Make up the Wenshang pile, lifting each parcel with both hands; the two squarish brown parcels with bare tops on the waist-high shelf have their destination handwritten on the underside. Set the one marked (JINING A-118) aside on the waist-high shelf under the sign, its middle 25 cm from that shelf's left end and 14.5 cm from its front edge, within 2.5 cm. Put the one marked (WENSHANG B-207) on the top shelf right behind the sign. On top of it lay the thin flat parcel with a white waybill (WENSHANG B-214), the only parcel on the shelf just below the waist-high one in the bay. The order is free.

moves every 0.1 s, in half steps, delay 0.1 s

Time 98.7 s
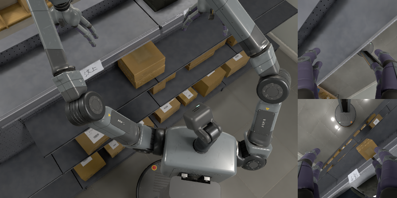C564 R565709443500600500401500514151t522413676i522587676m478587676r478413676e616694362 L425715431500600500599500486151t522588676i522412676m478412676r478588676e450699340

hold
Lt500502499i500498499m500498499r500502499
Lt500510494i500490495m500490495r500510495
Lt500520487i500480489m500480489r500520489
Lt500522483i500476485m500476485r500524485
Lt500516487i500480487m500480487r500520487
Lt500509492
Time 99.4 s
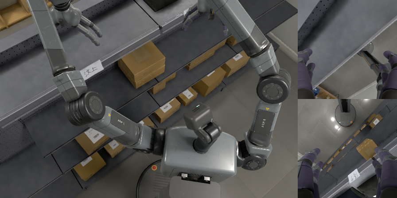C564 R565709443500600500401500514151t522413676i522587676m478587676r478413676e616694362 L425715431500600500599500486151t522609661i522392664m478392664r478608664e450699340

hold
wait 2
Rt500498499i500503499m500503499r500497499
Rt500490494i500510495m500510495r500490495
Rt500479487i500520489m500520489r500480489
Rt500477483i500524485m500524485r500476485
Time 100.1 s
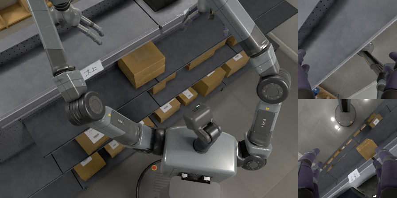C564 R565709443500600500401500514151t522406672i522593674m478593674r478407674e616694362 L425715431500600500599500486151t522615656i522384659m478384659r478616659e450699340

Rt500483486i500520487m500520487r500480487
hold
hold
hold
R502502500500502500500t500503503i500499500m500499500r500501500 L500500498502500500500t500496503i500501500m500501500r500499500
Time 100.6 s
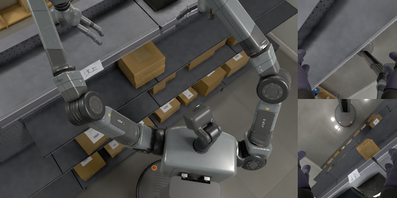C564 R565709443500600500401500514151t522385656i522616659m478616659r478384659e616694362 L425715431500600500599500486151t522615656i522384659m478384659r478616659e450699340

R509520506501510502500t500508507i500489505m500489505r500511505e531500500 L506504493513500499500t500488510i500511505m500511505r500489505e477516467
R518538511504520507500t500507506i500488506m500488506r500512506e562502499 L509506488526500496500t500486512i500513508m500513508r500487508e456534437
R526550513506528510500t500505504i500495502m500495502r500505502e578508501 L515508483534500496500i500513508m500513508r500487508e450544419
R528556511505532512500t500504503i500496502m500496502r500504502e584514503 L517508480538500495500t500499500i500505502m500505502r500495502
R530560514505532512500t500500499i500499501m500499501r500501501e584518503 L519508482538500495500t500487505i500522509m500522509r500478509
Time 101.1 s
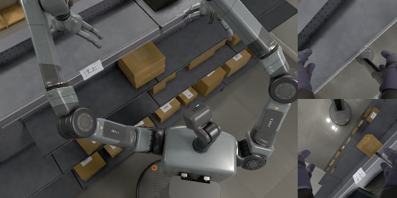C564 R568718446495600503405494531151t522393663i522606664m478606664r478394664e627695363 L427717429502598520599501486151t522601668i522397666m478397666r478603666e443705328

R527560515506530510500t500506502i500488506m500488506r500512506e577520497 L518510486538498497500t500498500i500507503m500507503r500493503
R525562517506530510500t500502502i500499501m500499501r500501501e573524498 L519514490538498497500t500489505i500520508m500520508r500480508
R525564517507532512500t500506503i500491504m500491504r500509504e570524493 L518514492538500497500t500478507i500533508m500533508r500467508
R528564513507532512500t500512506i500481507m500481507r500519507e565522486 L518512494540500498500t500505499i500490497m500490497r500510497
R529564509505532512500t500498500i500504498m500504498r500496498e566528490 L522512493539498500500i500479493m500479493r500521493
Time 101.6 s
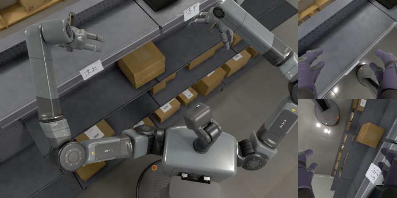C564 R576735450487598512420482557151t522399666i522598668m478598668r478402668e648701362 L432719427504584554599503488136t522582675i522427677m478427677r478573677e433723306

R529570507505536514500t500495498r500490496e569532488 L528512497541498502500
R533580506506540516500i500514494m500514494e566526475 L532512504544498505500
R536590505506542518500e563524462 L540514514548494508500t500501499e494588449
R533600500505544522500t500499500e562524458 L551516525549490510500e486592474
R524604494502546523500e557526461 L562514540546488516500e482568498
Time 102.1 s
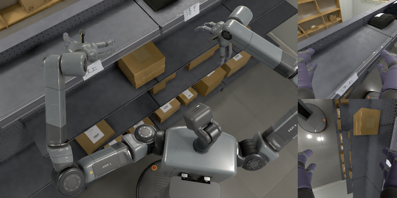C564 R585760452478594525454468583151t522396665i522603666m478603666r478397666e669710354 L443722431496550587599513497151t522600668i522400669m478400669r478600669e428751289

R511598490498544524500e550532473 L572508557534482519500e484510523
R500588490494536525500e548544491 L575506562524480518500e493452535
R493566496492526523500e532536504 L569504554512482511500
R485544500491518518500 L557502543503486505500
R480534499492516516500 L547500534500486502500
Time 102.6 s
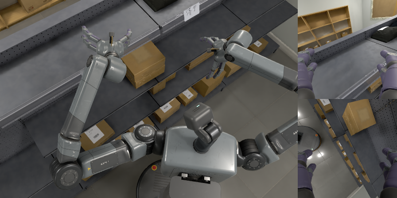C564 R584780450467590529488466593151t522396666i522604665m478604665r478396666e678717351 L459723444478530593596524515151t522600668i522400669m478400669r478600669e426745295

R473534499492516516500 L540500529500486502500
R466534506491516520500 L545502526497488497500
R461536515488516524500 L556502522494488492500e511440565
R460536521487518526500 L563502522494488490500
R451542531486522532500e487514536 L571506522494488484500
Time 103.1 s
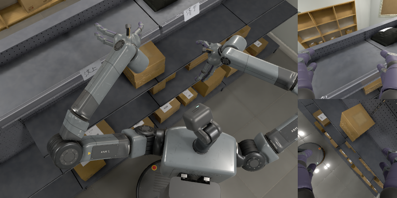C564 R573791453454585526511477597151t522396666i522604665m478604665r478396666e678721358 L474724452466535587594521528151t522600668i522400669m478400669r478600669e431721314

R435548544484526539500e482520549 L581508514492486473500
R425554551482528545500e479532561 L588512503490486467500e537442559
R422556557482528547500e477542566 L590518496489490462500e510474577
R423558561484526548500 L584524492490492456500e497494569
R424558563484524548500 L579532489489494452500e498498547
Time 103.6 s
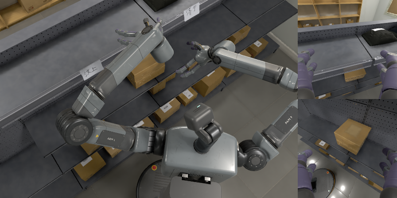C564 R555803465432568527538501593151t522396666i522604665m478604665r478396666e673727371 L496728453468551580592498538151t522600668i522400669m478400669r478600669e439708328

R435552554485518544500 L572536483490500456500
R455544538488508538500 L561536480493504461500
R470538530492502533500 L550538480495508464500
R478536523493498529500 L544540482494510466500
R490532516494492525500 L532544487493514469500
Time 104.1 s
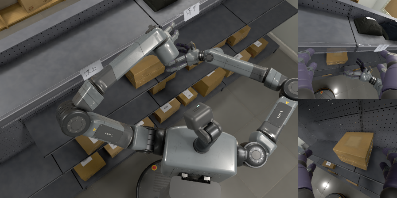C564 R541816477415545527542528587151t522396666i522604665m478604665r478396666e671753386 L515738448492565575586467538151t522600668i522400669m478400669r478600669e436711336

R501530511497486522500 L523550491494516474500e453558513
R507528506497482520500 L521552491496518476500e458558502
R514526493498476516500 L517554492497522479500e451578506
R527520484501470513500e486584497 L512556493499526481500e442606518
R529514483504472509500e487574495 L506548493500524485500e449614531
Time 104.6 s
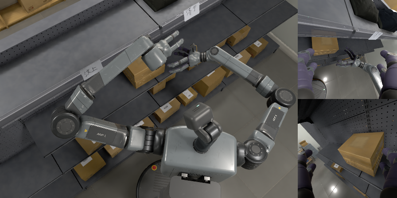C564 R543823477404529507517536592151t522396666i522604665m478604665r478396666e670786387 L522754445523566571581447523151t522600668i522400669m478400669r478600669e421734340

R522514485502478507500e486554497 L500536498499518489500
R510506492501486504500e487530501 L500522500500510494500
hold
L502500499500500502500
hold
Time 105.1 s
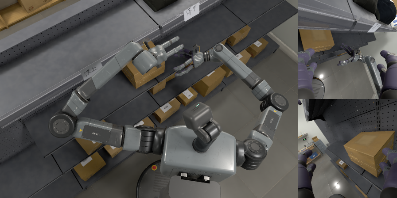C564 R546825475403525496506536593151t522396666i522604665m478604665r478396666e668793387 L523760445533565569580442516151t522600668i522400669m478400669r478600669e416750345

hold
hold
R498506501 L498506501
R500516500e500516498 L498516501e500518500
R500530498e502530499 L500528500e500530500
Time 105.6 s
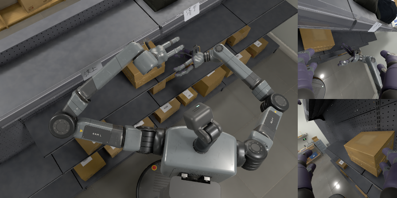C564 R546826475403526496506536593151t522396666i522604665m478604665r478396666e668795387 L523761445533565568580443516151t522600668i522400669m478400669r478600669e416750345

R502540499e500540500 L502538499e500540500
R502546500e498544500 L502548499e499550504
R500548500e498546500 L500550500e497550503
R498544501e498542500 L498542501e500542502
R498536500e500536500 L498534500e500536500
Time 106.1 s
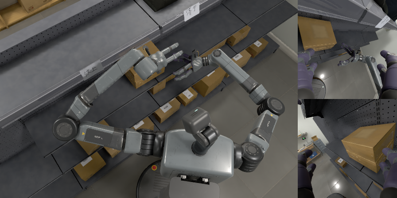C564 R546839475403525496506536593151t522396666i522604665m478604665r478396666e667806387 L523773445533565568580443516151t522600668i522400669m478400669r478600669e416763346

R500536498e500536500 L500536498e500536500
R502534499e500536500 L502536499e500536500
R502534500e500536500 L502534499e500534498
R500536500e500536500 L500536500e500536498
R500538500e500538500 L498538501e500538500
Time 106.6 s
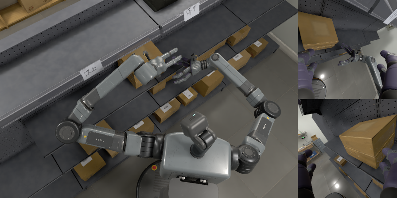C564 R546848475403525496506536593151t522396666i522604665m478604665r478396666e667814387 L523782445533565568580443516151t522600668i522400669m478400669r478600669e416770346

R498536500e500538500 L498536500e500538500
R500536500e500538500 L500536500e500536500
R500536500e500536500 L500536498e500536498
R500536500e502536500 L500534498e500536498
R500532500e502536500 L500532500e503532497
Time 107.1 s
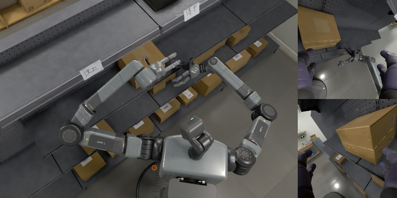C564 R546858475403525496506536593151t522396666i522604665m478604665r478396666e667825387 L523793445533565568580443516151t522600668i522400669m478400669r478600669e416781346

R500524500e502530499 L500524500e503522497
Re502516500 L500512500e502510499
hold
hold
R500502498
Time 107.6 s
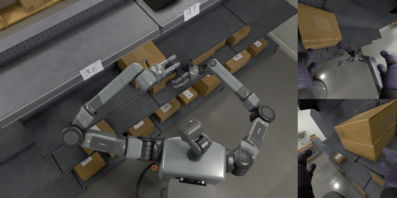C564 R546862475403525496506536593151t522396666i522604665m478604665r478396666e668831387 L523797445533565568580443516151t522600668i522400669m478400669r478600669e416786345

hold
R500502502
R484504513e482514508 L500506500
R466508529e458524520 L498512500499502504500
R448514543 L491526502496506507500
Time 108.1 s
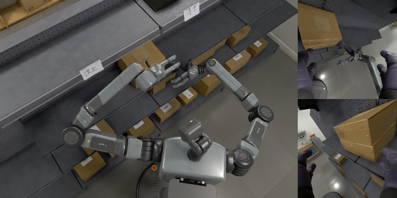C564 R544863476403525496506536593151t522396666i522604665m478604665r478396666e666832387 L523798445533565568581443516151t522600668i522400669m478400669r478600669e416787345

R437518552 L484538504494508509500
R437518554 L483544504494508509500
R442516549 L481548501493506511500
R450512543 L486544499493506511500e497586545
R464506530 L491536496494506509500e505598553
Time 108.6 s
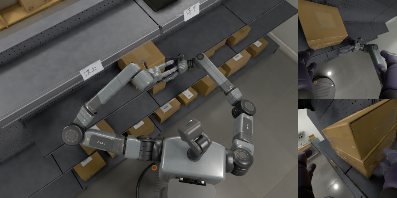C564 R528867490403525495505536593151t522396666i522604665m478604665r478396666e645836397 L519809446531572563586451513151t522600668i522400669m478400669r478600669e415797350

R475506525 L488534497492502506500e508574535
R478504521 L486532499492502506500e508546518
R477502517 L486532497494502507500
R471502515 L482542491492502508500
R464502514 L476556490487502511500
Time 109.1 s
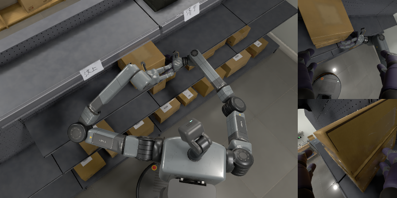C564 R519869497403525496506536593151t522396666i522604665m478604665r478396666e627834402 L515820444528578556590459513151t522600668i522400669m478400669r478600669e417820360

R461502499 L472562489485498511500
R462500480e500498502 L470560486485496509500
R461500467500498500500i500497502m500496502e509502498 L469554484486494507500
R459500465i500495503m500494504 L467548483486492505500
R463500468i500495503 L465540483487488501500
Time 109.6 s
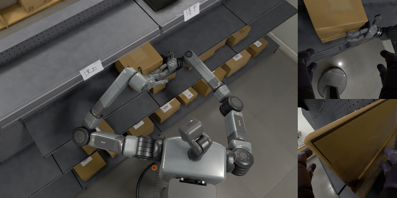C564 R510869493403526498507535593151t522396666i522606664m478606664r478396666e626834402 L506836441521587545592467521151t522600668i522400669m478400669r478600669e420834357

R465500468i500495503m500495503 L466534487490486500500
R467500469i500495503m500495503 L465526493493488496500
R466500471m500495503 L462518497495488495500
R468498471 L458512502500488494500
R471498474m500496502 L456508510502488490500
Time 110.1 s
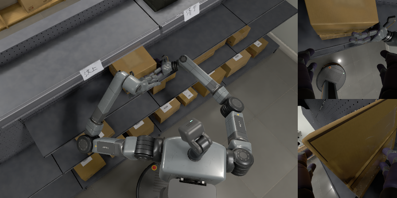C564 R501869486403526497507535593151t522396666i522604666m478604666r478396666e628836401 L496842439520588543587464534151t522600668i522400669m478400669r478600669e424848350

R486494482i500496502 L452504519507490489500
R499488487 L450498527511494488500
R512474493e516486502 L450494533516498487500
R521460497e524478502 L451492539517500488500
R522442495e528472505 L450492545519502488500
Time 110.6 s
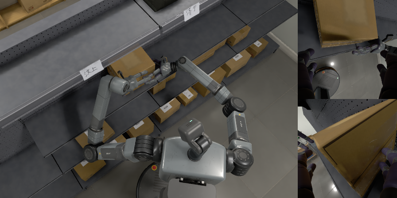C564 R501865484403526497507536593151t522396666i522602667m478601667r478396666e631835401 L484842446528581552581451533151t522600668i522400669m478400669r478600669e430859343

R515428491i500499500m500502499 L450490551521504489500
R502430490504506499500i500502499m500503498 L453490554523506489500
R490444489511516499500i500503498 L456490553523508489500
R484468488515520500500m500502499 L462492546521508491500
R482488489515520500500i500502499 L469494540518506494500
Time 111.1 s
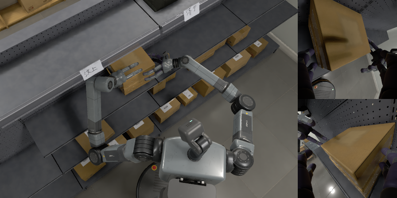C564 R502848482404527508516529594151t522396666i522603666m478603666r478396666e643824401 L470839462541564565576436515151t522600668i522400669m478400669r478600669e437868342

R483500494510516500500 L478496532514504495500
R488502497508512500500 L486498521509504496500
R494502499504508501500 L493498511
L498498501502500500500
hold
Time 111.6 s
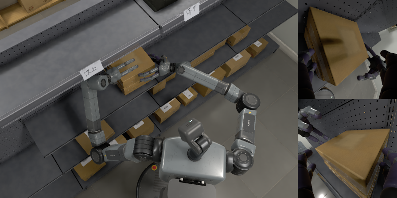C564 R499848481405526519525524594151t522396666i522604665m478604666r478396666e645820401 L466838467544558568574434508151t522600668i522400669m478400669r478600669e438870343

R500500498 L502500499
hold
hold
R492504508502500500500 L502504515502500500500
R486508515504502501500 L505508528503502503500
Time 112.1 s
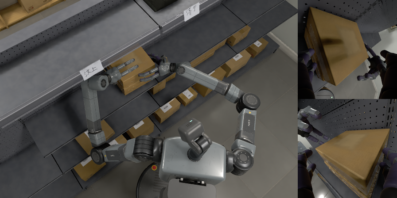C564 R499848481405525519525523594151t522396666i522604665m478604666r478396666e646820401 L467838468544558569574434508151t522600668i522400669m478400669r478600669e438870343

R485508511503502503500 L509506529503502503500
R485506502 L512502519
R485502492e493492502 L514500510
R486498488 L515498506e506504508
R485498486i500497502m500497502 L515500508i500503501m500503501
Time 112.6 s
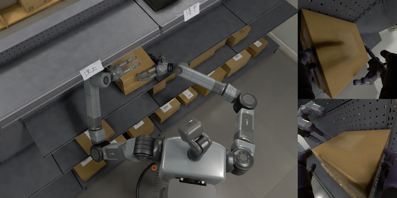C564 R495850483405524521527522594151t522396666i522607664m478607664r478396666e642822402 L469839473543558569576435507151t522600668i522396667m478396667r478600669e437868346

R483500487500498500500i500495503m500494503 L516500510i500505503m500505503
R484500488i500492505 Li500508504m500508504
Ri500490506m500490506 Li500510505m500510505
Ri500488507m500488507 Li500512506m500512506
Ri500486507m500486507 Li500513506m500513506
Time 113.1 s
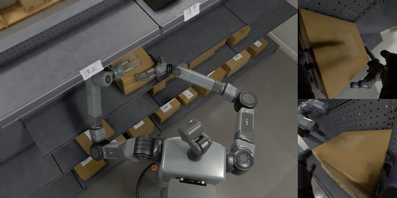C564 R494850482406524523528521594151t522396666i522611661m478611661r478396666e642819402 L471839474542559569576436508151t522600668i522394665m478393665r478600669e437868347

R491496487i500485508m500485508 L510498502i500514507m500514507
R496478483i500484508m500484508 L516480496i500514507m500515507
R506458477500494500500i500484508m500484508 L527460490505504495500i500515508m500516508
R528444478503494495500i500483509m500483509 L547452493507506489500i500516508m500516508
R549444484505494489500m500483509 L567456502508506484500i500517508m500517509
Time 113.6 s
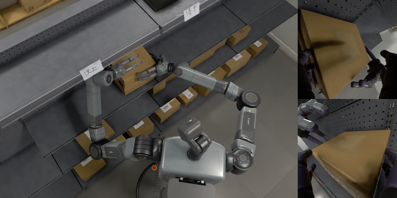C564 R497845482406525524530521593151t522396666i522608663m478608663r478396666e645815402 L473834473542558569576435508151t522600668i522395666m478395665r478600669e436867348

R567446496506496485500i500483509m500482509e544442482 L583464513511506480500i500518508m500518509
R575452506507496481500i500483508m500482509e540442479 L591472523514508477500i500519508m500519509
R575454513508494477500i500483508m500482509 L593476532515510473500i500519508m500520509
R572456516508494475500i500483508 L594478536516510471500i500519508m500520509e547536534
R568458523509496473500i500482508m500482509 L590482543516508469500m500521509e557540535
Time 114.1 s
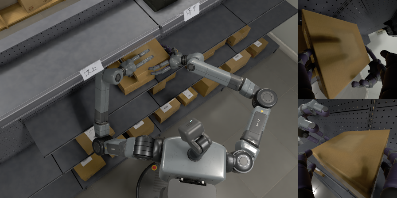C564 R520832487413539530536509593151t522396666i522605664m478606664r478396666e657796396 L493827478553546571564423502151t522600668i522397666m478396666r478600669e440868355

R562462532509496473500m500481509 L587484549517508467500i500520509m500521509e562542532
R549472535506494475500 L576490552517508467500i500520509m500522509e565540529
R533484533504494476500i500483508 L561496552516506469500i500520509m500522509e564538524
R516490527503494480500 L546496547513506474500i500521509m500522509e557532520
R504496516502494484500m500481509 L533494533511506480500m500523509
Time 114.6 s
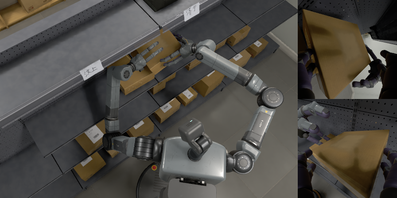C564 R539823499425555536539493592151t522396666i522604665m478605665r478396666e659785392 L511826491564527572545411494151t522600668i522398667m478398667r478600669e452876364

R494500500 L525490517
R486506488i500482508m500481508 L517488504509504490500
R485508486 Li500520508m500522509
hold
Li500521508m500523509
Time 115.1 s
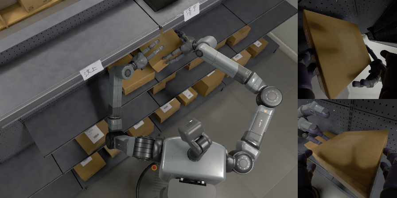C564 R541822502428558538540489591151t522396666i522603665m478604665r478396666e657783393 L513826494565523572541409492151t522600668i522399668m478399668r478600669e456878366

Ri500483508
R491520494491490502500 L520494509505504495500
R505534505488490507500 L536502521500504500500m500523509
R520552519484492515500 L550512537497504505500
R534566529483494518500 L562522549496506509500
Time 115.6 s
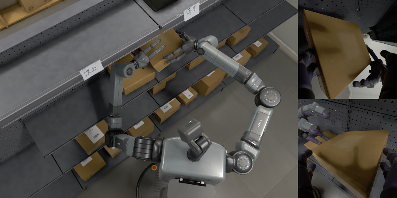C564 R544825505426557536540493592151t522396666i522604665m478604665r478396666e657786394 L516828497564528571544410496151t522600668i522400668m478400668r478600669e455876368

R539574534484494521500e494578517 L569528554497510514500i500520508
R539576534486496523500 L572530557496510516500m500523509e533478566
R539578533487498526500 L574530558500512516500e541478566
R540580531491500529500 L579532557502514517500e544478563
R538578530495500530500 L579536557503514519500e547478559
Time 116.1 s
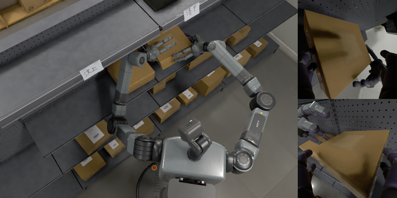C564 R561846519417542536544512589151t522396666i522604665m478604665r478396666e659810396 L533841513560549563563423500151t522600668i522401668m478400668r478600669e461866388

R534574529497500530500 L579536555505514520500i500519508m500522509e550480554
R523570524499500527500 L571536547506514516500
R510566517501498521500e455578505 L559538537508512510500
R495558505500496515500 L542540523507510504500i500517507
R481552495m500481509 L526542511m500520508
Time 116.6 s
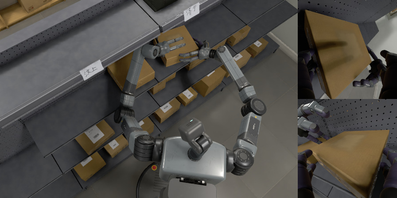C564 R573863528413527542548521585151t522396666i522604665m478604665r478396666e655827396 L545853524554560559577436495151t522600668i522402669m478401669r478600669e469861398

R473538491 L517536504
R472528489 L516528500i500516506
R474518489i500482508 L517520498i500515506m500520508
R474512487m500482508 L519514499m500519508
R474506487 L518506501
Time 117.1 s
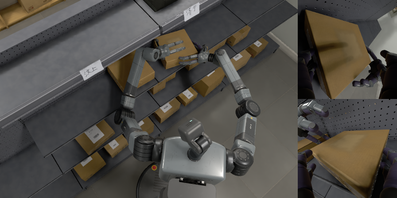C564 R573873529413525543548521585151t522396666i522604665m478604666r478396666e649834396 L545863525554560559577437494151t522600668i522402669m478401669r478600669e469863396

Ri500482508 Li500514506
L518500501504506493500
hold
hold
R483500496 L510498502i500513505m500518507
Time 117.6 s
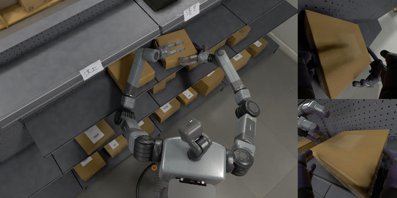C564 R573873529414525543549520585151t522396666i522604665m478603666r478396666e649834396 L545863525553560559578437494151t522600668i522401669m478401669r478600669e469863396

R487498503 L499496504
R492496508 L493496504
R496494507i500487506m500487505 L489492501i500510504m500516506e502510492
R506486500499492504500i500491505m500491504 L488484491m500514505
R517476490500494502500t500497497i500498501m500498500r500497497 L487476478t500495503i500500501m500504502r500495503
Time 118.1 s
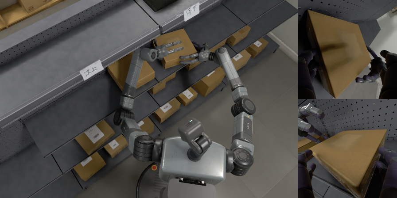C564 R574873532412525541547521586151t522396666i522594670m478594670r478396666e643833399 L542862525555559559576436493151t522600668i522408672m478407672r478600669e469864396

R518456476503494497500t500495496i500505497m500505497r500495496e551478486 L486464464504504501500t500488507i500494497m500495498r500488507
R516442463506494491500i500509495m500510495e579470474 L481458452504506509500t500489506i500506504m500506504r500485507
R505432454510492486500i500513493m500514493e582462469 L462452445508510517500t500491504i500510505m500509505r500487506
R487428451511488480500i500511494m500512494 L440452442511512521500t500502499i500498499m500497499r500500501
R467430452511486482500i500508496 L427458438515512522500t500501500i500500501m500498500r500502500
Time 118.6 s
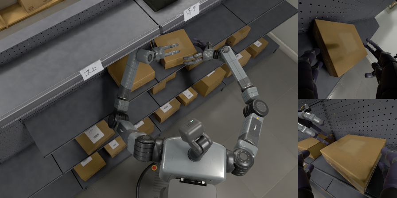C564 R577857522413531537542511590151t522391662i522604665m478605665r478392663e661824393 L533851512553561560582445483151t522588675i522413675m478415676r478586676e456861389

R449442450509484490500i500504497 L419464436518510519500t500502499i500504502m500503501r500497501e430492441
R438456449505482495500 L420472434519508513500t500498501i500502502m500501501r500499500e434500426
R434466452502482500500i500501499m500501499 L424478433520508509500r500501500e437502414
R431476456501482504500 L430484435521506507500t500499501e453512408
R428486457500482506500 L435490440520504503500m500499500e489540413
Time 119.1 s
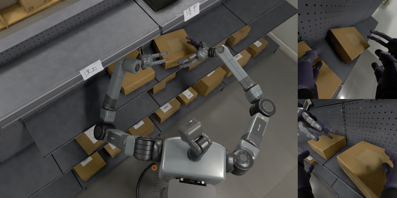C564 R560846508409533525528505596151t522391662i522608662m478609662r478392663e663819393 L511843495550554567586460468151t522588675i522412676m478412676r478588676e439862368

R426492457498484508500 L434496442520502501500e516560413
R426498457496484509500 L432500442518500501500e519556406
R422502456496482509500 L431502437519498499500e519546400
R415508452495482511500 L428504433521494497500e530546390
R412514449493484513500 L423508427519490497500e545546386
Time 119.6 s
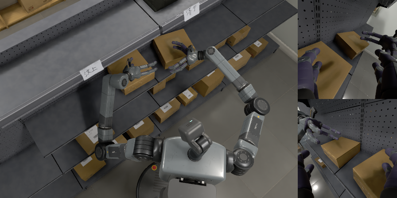C564 R538846495404526509512510599151t522391662i522609662m478609662r478392663e656824396 L493842478550540577586467462151t522588675i522412676m478412676r478589676e445876341

R412520447488484514500 L422510425517486496500
R421528447487486511500e457552506 L426512426516484494500
R436530453487490509500e465556499 L437514433512482495500
R453528459486494507500e478540497 L448512444505480495500
R469522467489496503500 L462510455503482497500
